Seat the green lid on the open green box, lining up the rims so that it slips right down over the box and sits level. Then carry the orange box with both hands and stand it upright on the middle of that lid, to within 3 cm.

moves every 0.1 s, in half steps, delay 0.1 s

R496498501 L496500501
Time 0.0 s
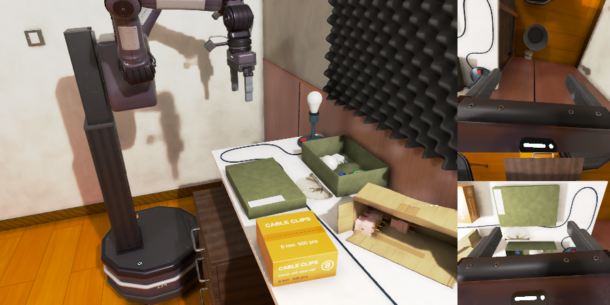C526 R502574499500600500470500595110e426500497 L503565630500600500469500595110e427499653

R498498501
R501502502499498498500
R508508506501496497500
R513514508503492497500e518518483 L496498501
R520520510502488495500e521528474
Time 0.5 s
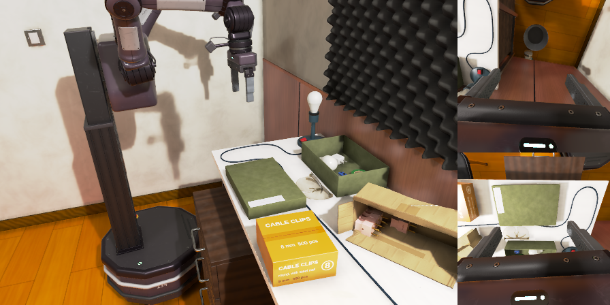C526 R504576499501600501467500595110e427502496 L503565630500600500470500595110e427500652

R528526514502486493500e524534471
R533530516503486490500e525538468
R537534521506484487500e526546464
R542536524507484485500e527556463
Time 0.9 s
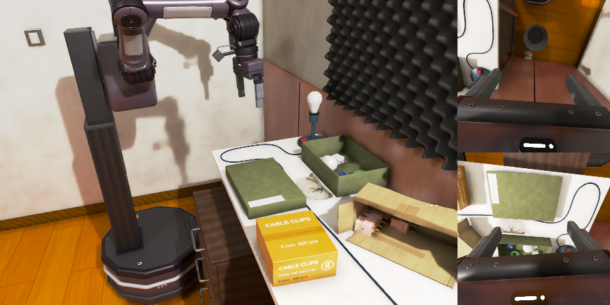C526 R511582502507600504457499590110e432511488 L503565630500600500470500595110e427499653

R545538527507484483500e529564462
R548538528508486480500e529572462
R550536529509488478500e527580463
R552534527509490478500e527586467
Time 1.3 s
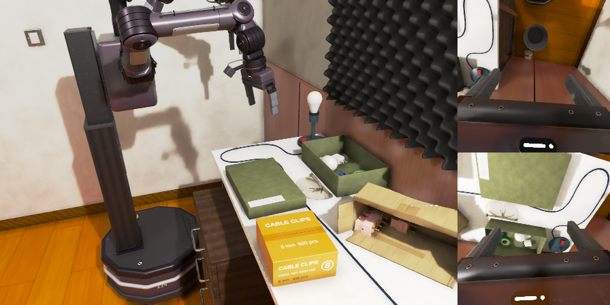C526 R522591508519598511447501585110e437526480 L503565630500600500470500595110e427499653

R551532525511492477500e524592473
R550530521511496477500e517594477
R546528518510500475500e513598483
R542528511511504477500e511600490
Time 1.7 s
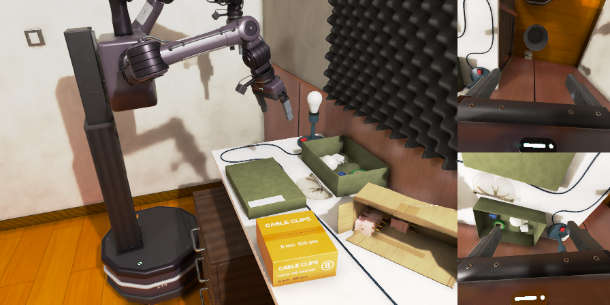C526 R533598512532593519443503582110e441542475 L503565630500600500470500595110e427500653

R539526503512508479500e504598494 Le504502494
R532528493510512480500e496594499
R528526490509514482500e496588506
R519536481508518487500
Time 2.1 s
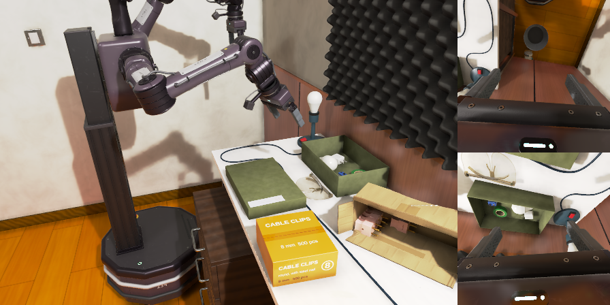C526 R543605512550583524450505587110e441569474 L503565630500600500470500595110e427500653

R516530480509518489500
R509534476507518491500e489570517
R504534473504518494500e488570521
R498534475505516496500e488560521
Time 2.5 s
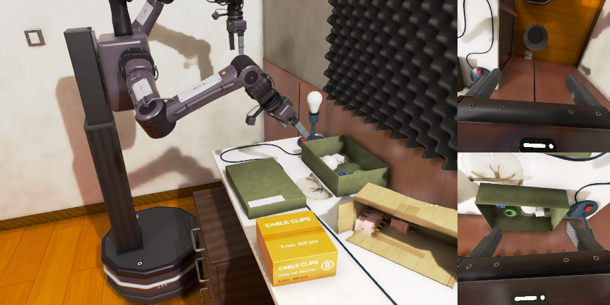C526 R546612508558578522461503592110e439582477 L503565630500600500470500595110e427500653

R497530478503514497500e489546517
R495528480502514499500e491538516
R494520483502512499500e494528515
R494514487502508499500e495520510
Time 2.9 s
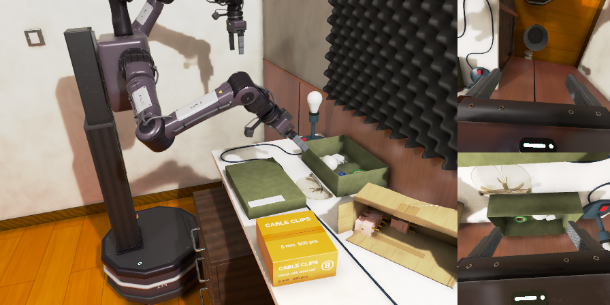C526 R546619502562577517472501596110e436593481 L503565630500600500470500595110e427500653

R494508494e498512505
R496504499
hold
hold
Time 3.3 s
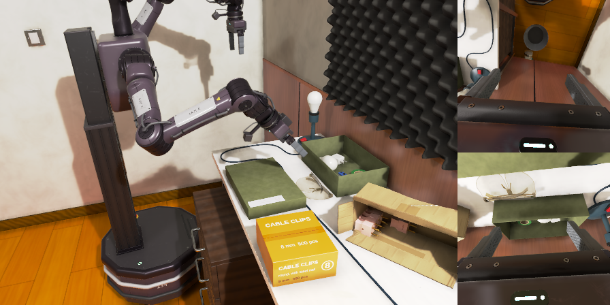C526 R546622501562576516475500597110e435597482 L503565630500600500470500595110e427500652

hold
hold
hold
R494494502
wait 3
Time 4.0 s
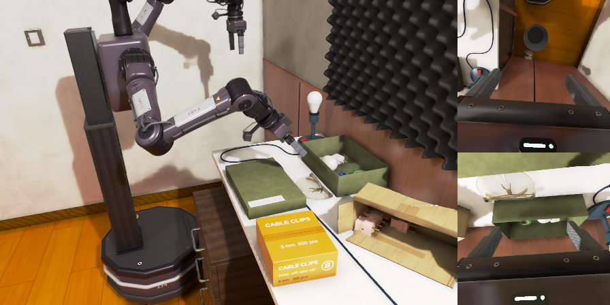C526 R545622501562577516475500597110e435597482 L503565630500600500470500595110e427500652

R496500501 L496502501
R496510501e504512501 L496512501e503514497
R499526503e504528501 L496528501e502532495
R499540503e504540501 L497542503e505544496
R498548501e501544502 L499550503e507548502
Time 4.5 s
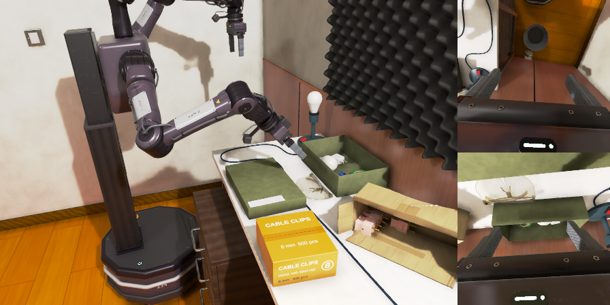C526 R545626501562577516475500597110e434602483 L503570630500600500470500595110e427505653

R496546501e500542500 L496548501e507546502
R496538501e502538499 L494540502e505544496
R496524501e508532497 L494526502e499540485
Re508516497 L496510501e499524484
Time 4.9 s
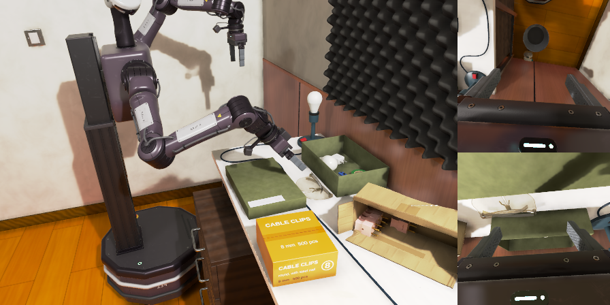C526 R545636501562577516475500597110e434611482 L503580630500600500470500595110e427514653

hold
R498496501
hold
hold
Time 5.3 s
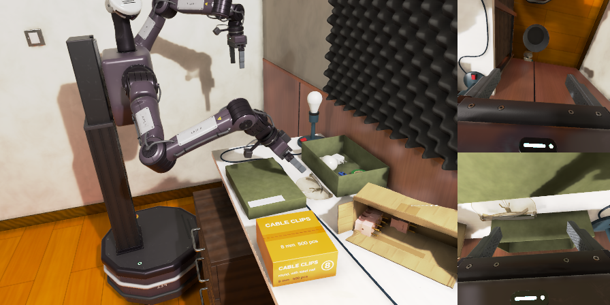C526 R545637501562576516475500597110e435612482 L503580630500600500470500595110e427515653

R496504501500502500460 L497502497499514498480
R496510501500502500460e495492493 L497506491499532498500
R496520501500500500460e490486489 L495510485499554498500
R496528501e490496495 L495514480499572496500
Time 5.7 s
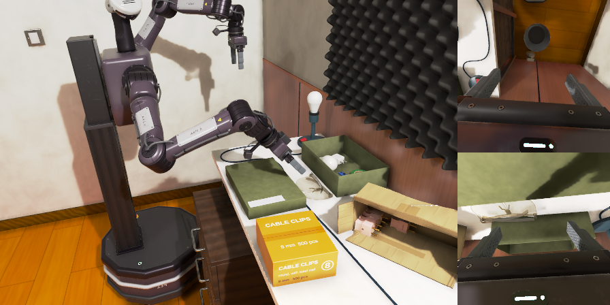C526 R545638501562577515476500597110e434611482 L503581629500600500481500598108e426514653

R496532501 L496516476496584495500
R494532502500500500460 L495518474495590493500
R490528501500500500460 L495518474496590489500
R484522497500500500461 L495518472495590487500
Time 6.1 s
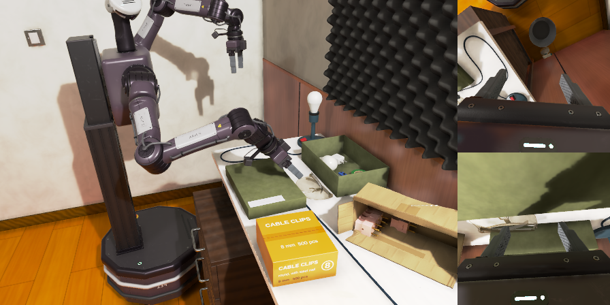C526 R545646501562577516476500597070e430613482 L502585623504600496549501587090e423512657

R477510495 L494518470494590487500e491494516
R471504495 L497518472493590486500e491496516
R466500493 L498518471491588480500e493500522
R464502493 L498518469492588475500e496504527
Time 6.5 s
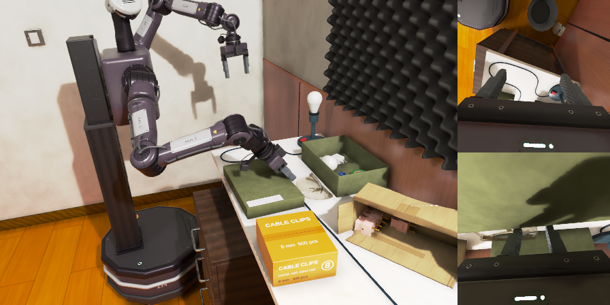C526 R541648500562577516476500597034e426615482 L502589617508599489590497543090e421511660

R466502493 L497518467491586474500e504508535
R468500494 L496518465490586470500e505510534
R480488496 L496518465490584465500e504512535
R491474499e501480485 L496516465491582461500e507518540
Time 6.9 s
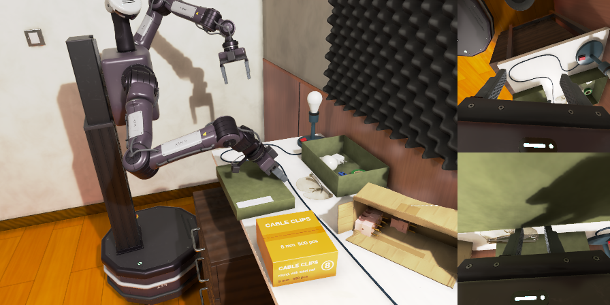C526 R533648498562577516476500597034e420618483 L502594608516594471593475472090e420513669

R504450505499500498500e514458474 L496516465489580457500e507518538
R518436515501500496500e524450471 L498518465490576453500e509522539
R533432533503500490500e531460481 L498518463490572446500e514526540
R545436550505502484500e533478493 L497518461490570440500e516532541
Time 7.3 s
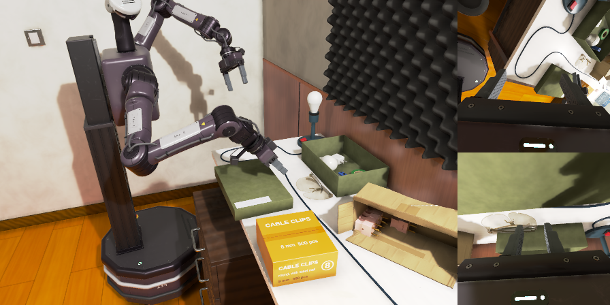C526 R535639499563576516476500597034e422611479 L502598601523586455556450434090e421516676

R554440566507502477500 L498518463492564435500e518536540
R560446577505502473500 L497516461493560431500e523546541
R562456580506502475500 L496516459495552425500e528550537
R558466577504500482500 L499518460497544423500e531554529
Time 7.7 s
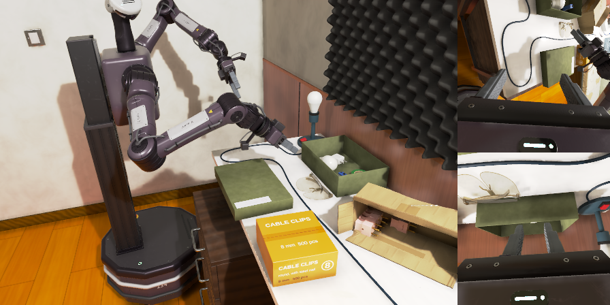C526 R547627513574564517477500597034e429607478 L502602592534569436490434425090e425524685

R548484566502500493500 L498514465500532428500e531552521
R537500553499500504500 L498512471502522438500e529552517
R530508543498500511500 L499510473503518442500e530546507
R526512540496500514500 L498512475506512443500e531552504
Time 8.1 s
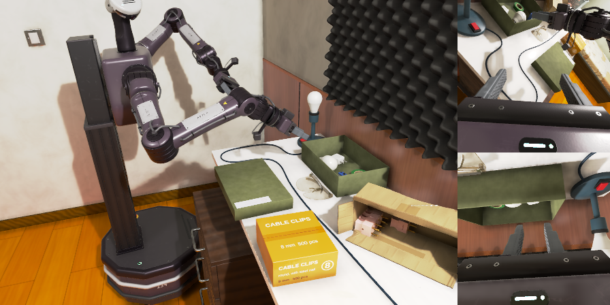C526 R559624528577561518478500597034e444598479 L502606583548544424437457435090e432537690

R526514540497500516500 L498512475507506447500e532552500
R528516543495500516500 L498510475508504449500e532552495
R530520549496500518500 L497508480508502455500e530554494
R533520554495500521500 L497506486505500465500e525546492
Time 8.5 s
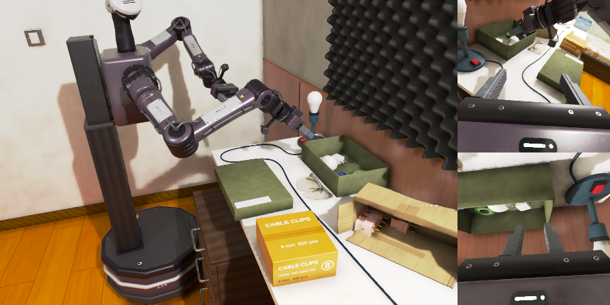C526 R566628537569571516478500598034e459603491 L502608578558528424423489437090e439548690

R527514548496500518500 L497504492504500480500e514526493
R516506533498500511500
R505502515498500505500 L496496499499502498500
hold
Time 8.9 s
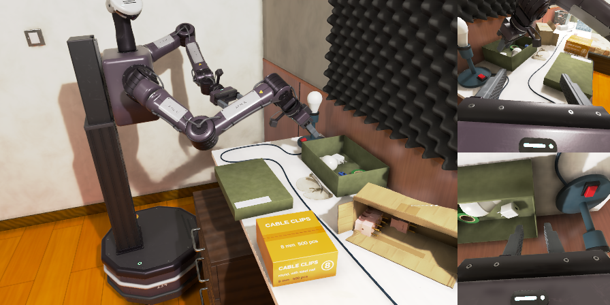C526 R572631546560579514478500598034e469603502 L502609576561522424422500437090e440551689

hold
R498496501
hold
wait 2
L496498501
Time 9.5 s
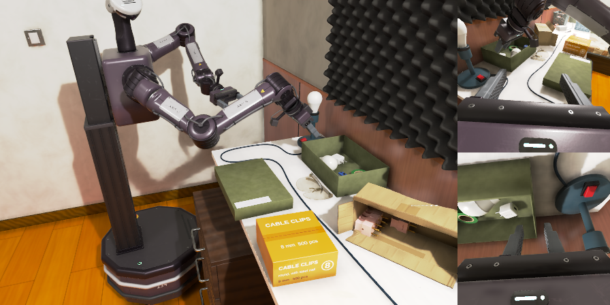C526 R572631546560579513478500598034e470603502 L502609576561521424422500438090e440551690

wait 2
R498504501
R500512500
R504522501
R507532502
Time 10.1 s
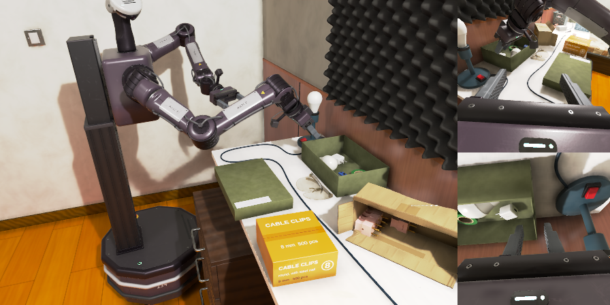C526 R573634546560579513478500598034e469604502 L502609576561521424422500438090e440551690

R505538502
R505538502
R507536502
R507534502
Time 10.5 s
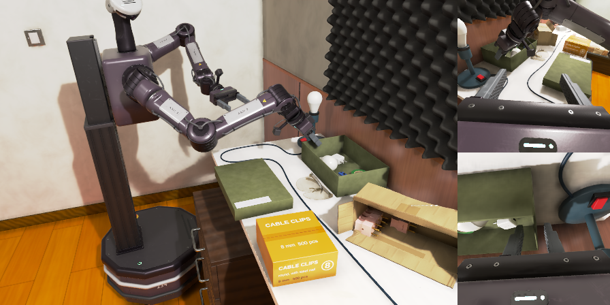C526 R575643546560579513478500598034e468607503 L502609576561521424422500438090e440551690

R505524502
R501516502
hold
hold
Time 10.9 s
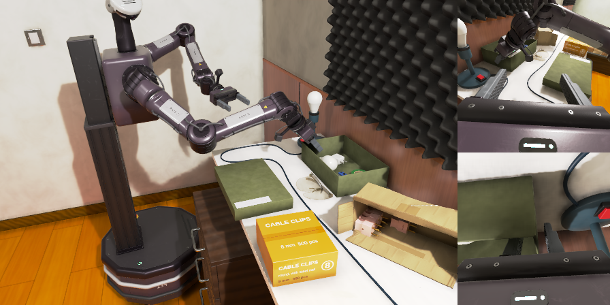C526 R576647546560579513478500598034e468608503 L502609576561521424422500438090e440551690

hold
R498498501500500500494
hold
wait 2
R496496501500500500494
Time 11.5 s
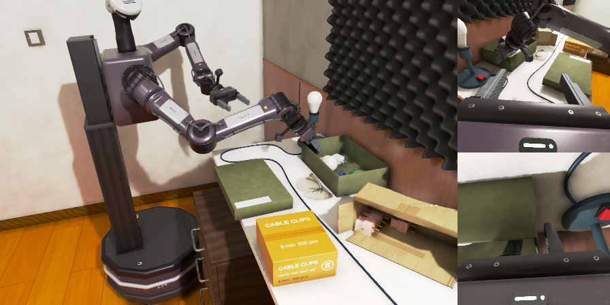C526 R576648546560579513478500598028e468608503 L502609576561521424422500438090e440551690

R496496501500500500494
R498498501500500500494
R498498501500500500494
R496498501500500500494
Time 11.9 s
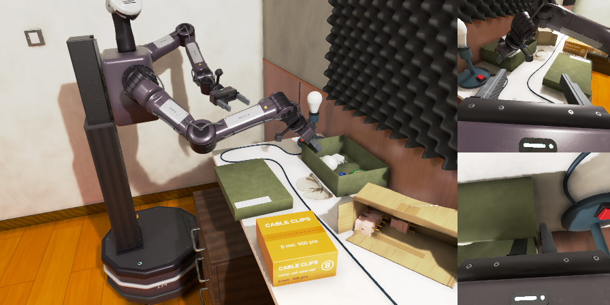C526 R576648546560579514478500598016e468608504 L502609576561521424422500438090e440551690

R496496501500500500494
hold
R498498501500500500497
hold
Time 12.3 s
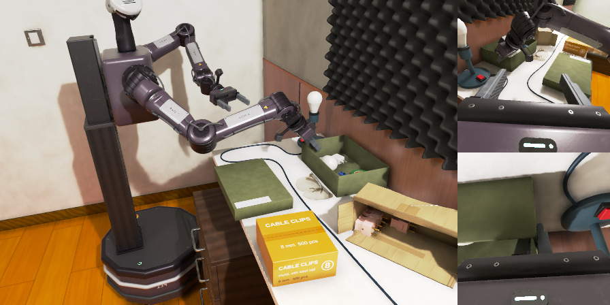C526 R576647546559579514478500598010e468608504 L502609576561521424422500438090e440551690

R498498501499500498497
hold
hold
R497496503500500500504
hold
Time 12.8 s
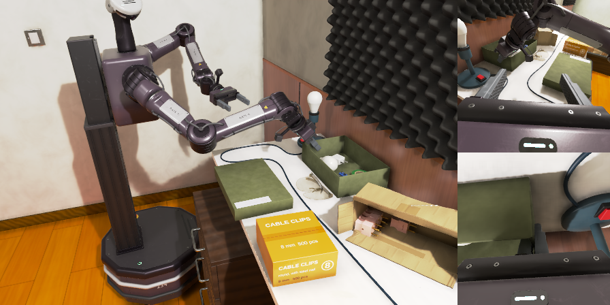C526 R576648546559579513478500598003e468608504 L502609576561521424422500438090e440551690

R494496506
R489496510
R484496516
R481496519
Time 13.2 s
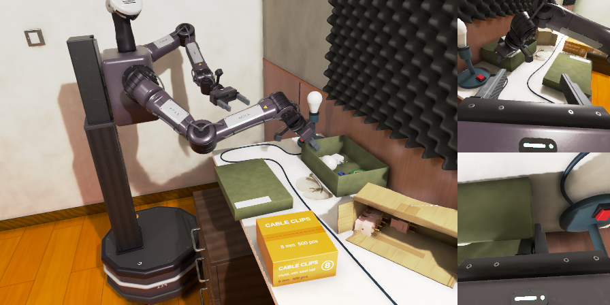C526 R575648548559579513478500598003e467609504 L502609576561521424422500438090e440551690

R480496522
R480496522
R483496519
R487498513
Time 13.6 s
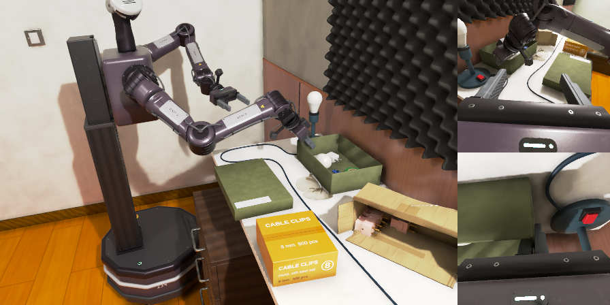C526 R571647552559579513478500598003e467610504 L502609576561521424422500438090e440551690

R492498507
L496498501
hold
hold
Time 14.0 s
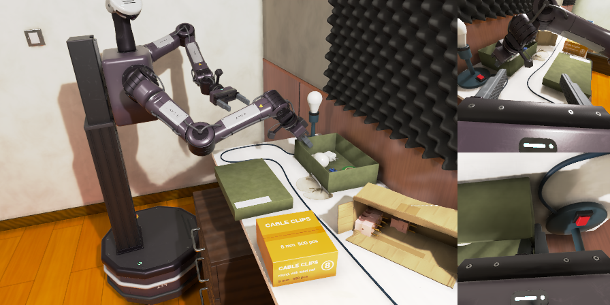C526 R570648553559579513478500598003e466610504 L502609576561521424422500438090e440551690

hold
R496496501500500500533
hold
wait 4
R498498501
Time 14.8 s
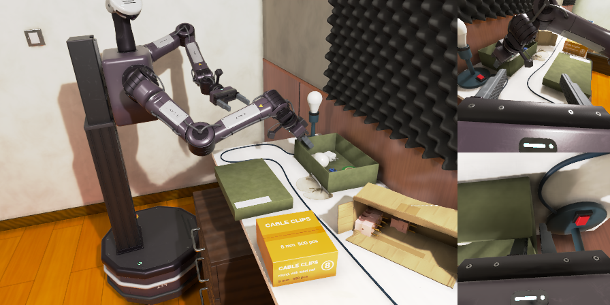C526 R570647553559579513478500598025e466610504 L502609576561521424422500438090e440551690

hold
hold
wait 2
Re496518514
Re493530523
